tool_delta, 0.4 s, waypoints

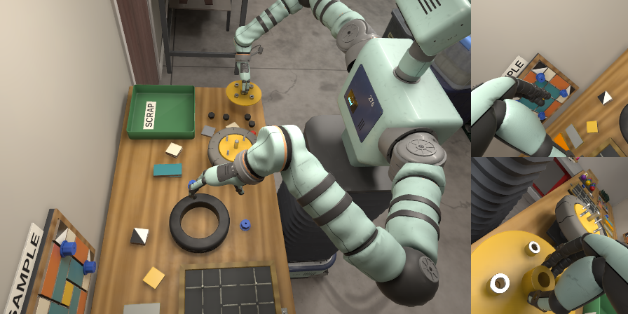R 118 920 977, 0 100 -1, 7 -1 -100, 25, tips 13 20 105, 19 58 105, 5 56 105. L 14 587 306, 0 100 0, 100 0 7, 81, tips 13 10 103, 20 -89 104, 5 -89 105. Base. Camera 1898, 7 83 56, 100 -9 0

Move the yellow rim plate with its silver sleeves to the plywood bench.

R507461550501500500485t502521493i499486496m500492497 L500500500500500500500 B500500500
